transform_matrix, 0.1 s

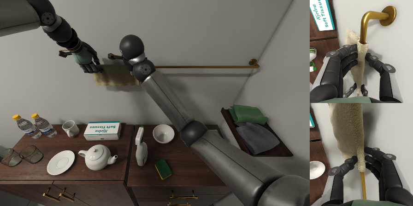R 739 14 525, 77 5 -63, 63 -10 77, 16, tips 0 -18 146, 23 16 147, 0 16 147, -23 14 148. L 765 193 524, 54 -18 -82, 82 -13 56, 16, tips 0 18 146, 23 -16 146, 0 -16 146, -23 -16 147. Base. Head -8 42. Camera 140 -10 813, 73 -10 -67, -14 -99 0
right matrix: 0.029 0.633 0.773 0.739 0.994 -0.100 0.045 0.014 0.106 0.767 -0.632 0.525; gripper: 0.016; thumb: 0.000 -0.018 0.146; index: 0.023 0.016 0.147; middle: 0.000 0.016 0.147; ring: -0.023 0.014 0.148
left matrix: 0.204 0.818 0.538 0.765 0.976 -0.127 -0.177 0.193 -0.077 0.561 -0.824 0.524; gripper: 0.016; thumb: 0.000 0.018 0.146; index: 0.023 -0.016 0.146; middle: 0.000 -0.016 0.146; ring: -0.023 -0.016 0.147
base: 0.000 0.000 0.000
head: -0.140 0.732

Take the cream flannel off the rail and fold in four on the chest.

right matrix: 0.029 0.633 0.773 0.739 0.994 -0.101 0.045 0.014 0.106 0.767 -0.632 0.525; gripper: 0.001; thumb: 0.000 -0.016 0.145; index: 0.023 0.009 0.146; middle: 0.000 0.009 0.146; ring: -0.023 0.007 0.147
left matrix: 0.204 0.819 0.537 0.765 0.976 -0.128 -0.177 0.193 -0.077 0.560 -0.825 0.523; gripper: 0.001; thumb: 0.000 0.017 0.145; index: 0.023 -0.011 0.146; middle: 0.000 -0.011 0.146; ring: -0.023 -0.011 0.147
